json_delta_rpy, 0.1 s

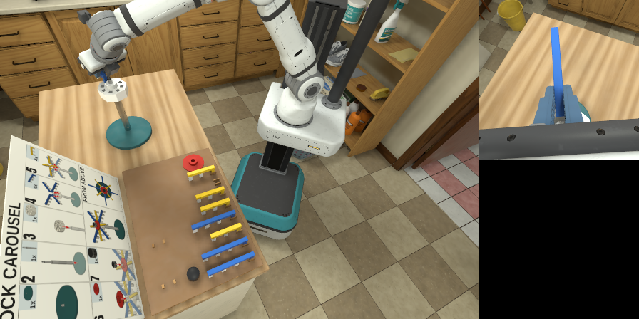R 354 -611 1119, -23 -59 -77, -93 36 0, 11. Base. Camera 892 -51 1605, -60 -10 -80, -28 96 9

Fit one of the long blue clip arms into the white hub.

{"arm": {"position": {"x": 0.1, "y": 0.0, "z": -4.4}, "grip": 0.00}}
